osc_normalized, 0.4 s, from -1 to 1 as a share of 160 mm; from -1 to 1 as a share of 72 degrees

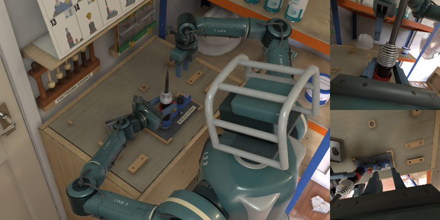R 454 -309 1074, -1 0 -100, 2 -100 0, 36. L 424 -185 1030, -13 -99 -8, -99 13 1, 46. Base. Camera -122 599 2101, 38 -53 -76, -79 -61 4

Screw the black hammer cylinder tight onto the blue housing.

[0.000, 0.000, 0.000, 0.000, 0.000, 0.000, 0.35, 0.019, 0.004, -0.002, -0.001, -0.003, 0.463, 0.17, 0.000, 0.000, 0.000]
